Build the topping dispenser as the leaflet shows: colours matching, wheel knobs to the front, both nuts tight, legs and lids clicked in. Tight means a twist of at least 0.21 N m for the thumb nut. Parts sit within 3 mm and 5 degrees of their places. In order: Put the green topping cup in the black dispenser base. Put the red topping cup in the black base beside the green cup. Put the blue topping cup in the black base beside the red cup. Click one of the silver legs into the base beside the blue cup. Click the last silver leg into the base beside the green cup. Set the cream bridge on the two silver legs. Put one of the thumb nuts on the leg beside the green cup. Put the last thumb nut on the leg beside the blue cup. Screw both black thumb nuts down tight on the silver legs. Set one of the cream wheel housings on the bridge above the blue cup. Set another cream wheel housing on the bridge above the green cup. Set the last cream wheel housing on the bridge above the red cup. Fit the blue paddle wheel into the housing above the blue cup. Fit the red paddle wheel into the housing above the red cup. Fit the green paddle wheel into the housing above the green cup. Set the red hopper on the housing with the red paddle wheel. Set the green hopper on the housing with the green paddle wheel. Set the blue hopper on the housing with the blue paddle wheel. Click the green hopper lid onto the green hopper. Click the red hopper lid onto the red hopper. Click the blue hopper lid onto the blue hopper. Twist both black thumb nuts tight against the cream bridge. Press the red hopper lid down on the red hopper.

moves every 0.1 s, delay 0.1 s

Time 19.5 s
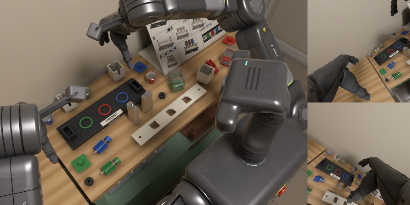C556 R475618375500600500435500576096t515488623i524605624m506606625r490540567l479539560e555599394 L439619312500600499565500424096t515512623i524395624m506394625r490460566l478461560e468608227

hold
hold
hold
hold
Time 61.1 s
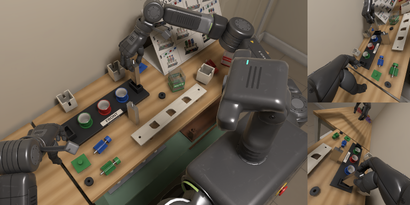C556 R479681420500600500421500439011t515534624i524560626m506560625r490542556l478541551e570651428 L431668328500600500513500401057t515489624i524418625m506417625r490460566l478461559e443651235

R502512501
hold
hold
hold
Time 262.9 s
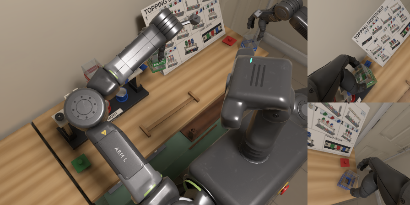C556 R609689477500600499479501598066t515506624i524587625m507587625r490540566l479540559e664662397 L497654415501600501542501409049t515487625i524423626m506423626r490458556l478459551e457626332

L460460478499495500500r500498499e488482475
L459461477500496500500e488484475
L458463476500496500500e488487475
L456463476500495500500
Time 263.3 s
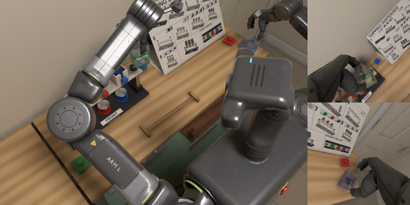C556 R609689477500600499479501598066t515506624i524587625m507587625r490540566l479539559e664662397 L481640406501600501547500412049t515487625i524423626m506423626r490457556l478458551e452620322

L456466475500495500500
L454468475500495500500
L453472474500495500500
L452476473500494500500
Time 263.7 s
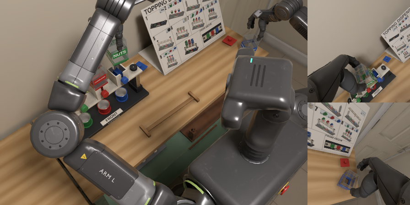C556 R609689477500600499479501598066t515506624i524587625m507587625r490540566l479540559e665662397 L466629398501600501552500415048t515487625i524423626m506423626r490457556l478458551e448618315

L451481472500493501500e491496475
L449488472500493501500e490498474
L449500472500493500500
L452514473500493500500
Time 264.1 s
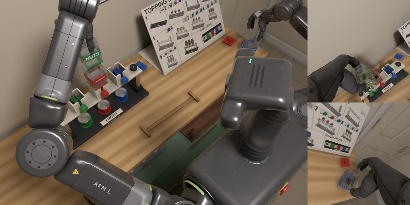C556 R609689477500600499479501598066t515506624i524587625m507587625r490540566l479540559e664663397 L447623388500600501559500419048t515487625i524423626m506423626r490457556l478458551e445617305

L459530477500492500500
L469543483500493500500
L479549489500494500500
L489548493e488523482
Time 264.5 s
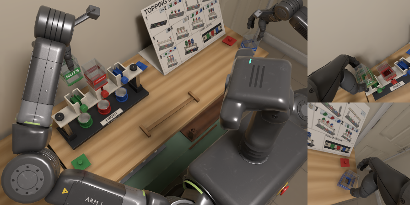C556 R609689477500600499479501598066t515506624i524587625m507587625r490540566l479539559e664663397 L433635381501600501567500425048t515487625i524423626m506423626r490457556l478458551e438624295

L495541496
L499531498
L500521499
hold
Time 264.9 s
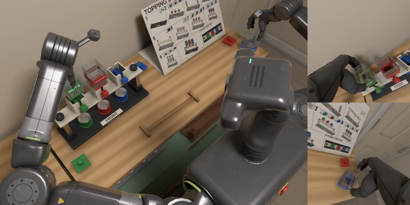C556 R609689477500600499479501598066t515506624i524587625m507587625r490540566l479539559e664662397 L431650380501600501568500427048t515487625i524423626m506423626r490457556l478458551e434632290

hold
L499499498
hold
Lt500478496
hold
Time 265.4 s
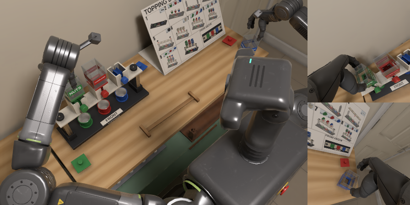C556 R609689477500600499479501598066t515506624i524587625m507587625r490540566l479539559e664662397 L431652379501600501568500427048t515487625i524423626m506423626r490457556l478458551e433634289

hold
R498505498501498500500 L499499500498500499500
R497512498501497500500 L498500501496500497500
R497517498 L496501502495501496500
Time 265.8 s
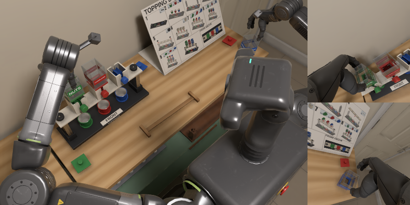C556 R609690477500600500478500597066t515506624i524587625m507587625r490540566l479540559e665663396 L431652380501600499568499427048t515487624i524423626m506423626r490457556l478458551e434633290

R498516499 L495502502494501495500
R499514499 L496501501495501495500
R500513498t500503500i500497500m500497500 L497501500496501496500
R500513498t500505500i500495500m500495500 L498502499498500498500
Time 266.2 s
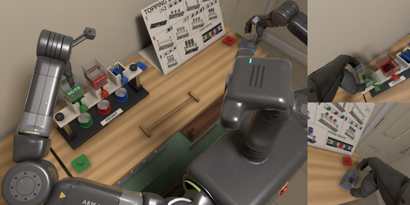C556 R608697477500600500476500597066t515506624i524587625m507587625r490540566l479540559e666663395 L430653380508599492567489426048t515487624i524423626m506423626r490457556l478458551e434633294

R500512498t500505500i500495500 L499504499
R500507499t500505500i500495500m500495500 L499503500
Rt500504500i500495500m500495500 L498501501
R500499499t500504500i500495500m500495500 L500501498503500503500t502479496
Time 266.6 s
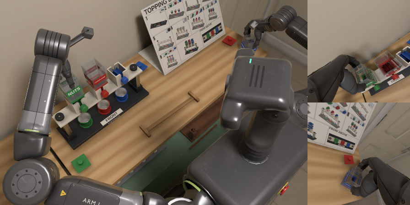C556 R608701477500600500476500597054t515512624i524581625m507581625r490540566l479540559e666663394 L429654381509599491567487427048t515487624i524423626m506423626r490457556l478458551e434634294

Rt500504500i500495500m500495500 L503502495505500505500
Ri500499500m500499500 L505503492507500507500
Rt501512499i499496500m500496499r500501498l500500499 L505503492506500505500
Rt502520497i499492499m499492498r500500497l501500497 L504503494504500503500
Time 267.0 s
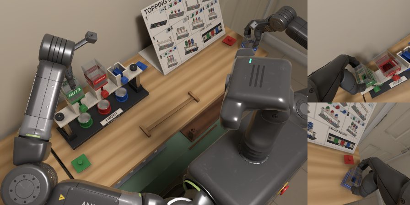C556 R608701477500600500476500597051t515512624i524579625m507579626r490540566l479539559e666663394 L430655380502600497567496426048t515487624i524423626m506423626r490457556l478458551e433635289

Rt502521497i499491499m499491498 L502502497
Rt501521496i499488498m499489497r500500497 L500501499
Rm500488497r500500497l500500498
Rl500500498
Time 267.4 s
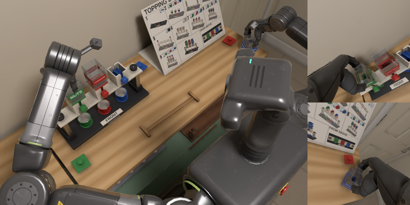C556 R608701477500600500476500597049t515514624i523578625m506578625r490540561l479540555e666663394 L431656379500600500567499426048t515487624i524423626m506423626r490457556l478458551e433636288

Rr500500497l500500498
Rm500489498l500501498
hold
Rr500501498l500501498
R497498499
hold
Rr499501498l500501499
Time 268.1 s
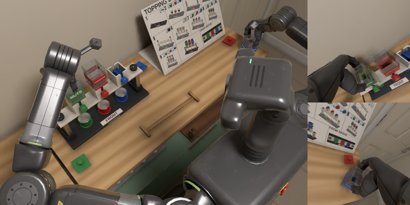C556 R608701476500600500476500597049t515514624i523578625m507578626r491541558l479541552e666663394 L431656379501600499567499426048t515487624i524423626m506423626r490457556l478458551e433636288

R499499499
hold
Rr500502499
R499496499 Lt501485498i499507499m500508498
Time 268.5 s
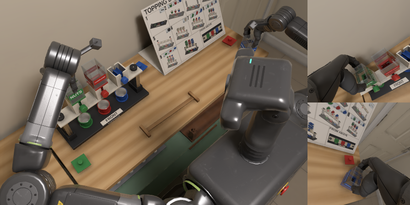C556 R608701476500600500476500597049t515514624i523578625m507578626r490542556l478542551e666663394 L431656379501600499567499426048t515487624i524423626m506423626r490457556l478458551e433636288

R500488499 Lt500496500i500502500m500502500
R498478499 Lt500501500i500499500m500499500
R493467497500499499500 Lt500501500i500498500m500498500
R485461493500497499500 Lt500501500i500498500m500498500
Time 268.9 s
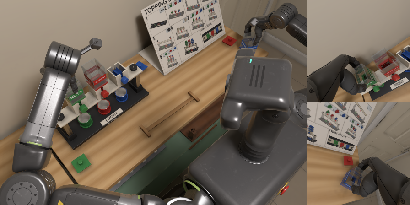C556 R607696476500600500476500597049t515514624i523578625m507578626r490543556l478542551e666663395 L431656379500600499567499426052t515489624i524422626m506422626r490457556l478458551e433636288

R472459486500495500500 L500500498t500502500i500497500m500498500
R461461481500493500500 L501498498t500505500i500493500m500493500r500501502l500501501
R453465477500493500500 L501490498t500506500i500492500m500492500r500502504l500501504
R450469476500494500500 L500480498t500503500r500504505l501502506
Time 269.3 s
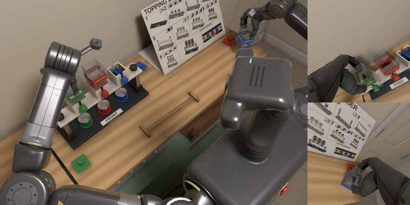C556 R594680470500600500469500595049t515514624i523578625m507578626r490543556l478542551e661658402 L431655379501600499567499426063t515493624i524415626m506416626r490458557l478459552e433636288

R448473475500494500500 L500474497500502500500r500502506
R447475474500495500500 L500473494500505500500t500499500r500501503l500500502e503488497
R447477473500495500500 L500476488501510500500r500500502l500500502
R446478473500495500500e472473523 L500480480501515500500t500496500i500502500m500503500r500500504l500501503e500497490
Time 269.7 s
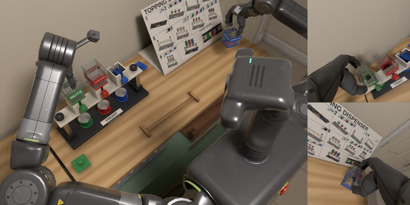C556 R574671461500600500462500593049t515514624i523578625m507578626r490543556l478542551e653650411 L431646377501600499563499422066t515494624i524413626m506413626r490460562l478460557e434632288

R445480473500495500500e468472522 L500486470500519500500t500490500i500508500m500509500l501501503e496505473
R445480473500495500500e465470521 L500491463500521500500t500488500i500511500m500512500
R446481473500496501500e463471519 L501498458501521500500t500488500i500511500m500512500
R445482473500496501500e459471518 L502508455500521500500t500490500i500512500m500511500
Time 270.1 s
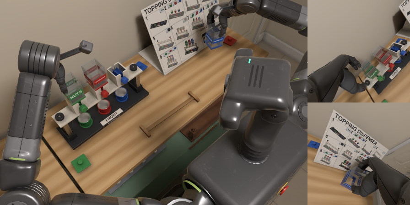C556 R556665453501600500457500590049t515514624i523578625m507578626r490543556l478542551e643642417 L431642367500600500544500410047t515484624i524421626m506423626r490460566l479461559e433633280

R445483473500496501500e456472516 L502521454500520500500t500492500i500506500m500506500
R445485473499496500500e453472513 L501531456500519500500t500498500i500506500m500504500
R446484473500496500500e452473510 L501541462500517499500i500502500
R445484473500496500500e450474507 L501547468500516499500t500496499i500505499m500504499r500500499
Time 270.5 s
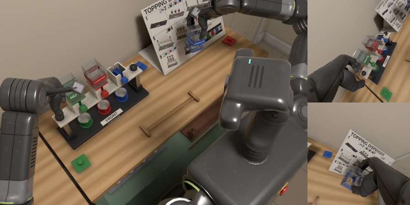C556 R533659441500600500452500588049t515514624i523578625m507578626r490543556l478542551e622628424 L432653349500600500517500401030t515477624i524431626m506431626r490460566l479461560e433644258

R446486474500495501500e449477504 L501552474500514500500t500498500i500501500m500500499r499500500
R446487474500495501500e448478500 L502554479500512500500
R447487474500496501500e448480497 L502554484500511500500
R446487474500496501500e446482494 L502555488500510500500i500499500
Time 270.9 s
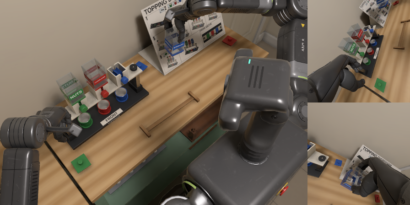C556 R512654431500600500447500585049t515514624i523578625m507578626r490543556l478542551e602620424 L432673340500600500500500400028t515475624i524432626m506431625r490460566l479461560e437652244

R445488474500495501500e446484491 L501556491500509500500r501500500
R445489474500495500500 L501556493500508500500
R445490473500495500500 L501552495
R446490473500495501500 L501546497500503500500
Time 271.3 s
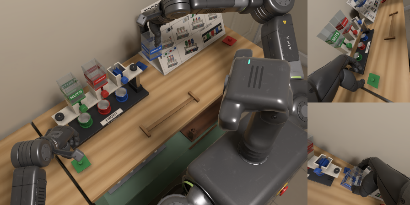C556 R493650423501600500443501582049t515514624i523578625m507578626r490543556l478542551e587615422 L432692338500600500490500401028t515475624i524432626m506431625r490460566l479461560e440655239

R446491474500494501500e448495480 L502535499
R447492475500493501500e451496477 L502524500
R452496477500492501500e455499478 L502511500
R460500480500492501500e464503482
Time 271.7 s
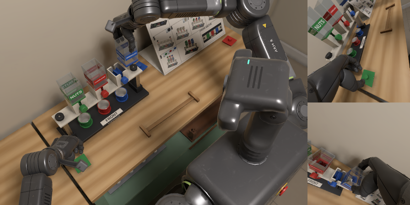C556 R470647412500600499435501576049t515514624i523578625m507578626r490543556l478542551e562613412 L432706337500600500488500401028t515475624i524432626m506431625r491460566l479461560e441657238

R475506487 L502499500
R489511494
R499510499
hold
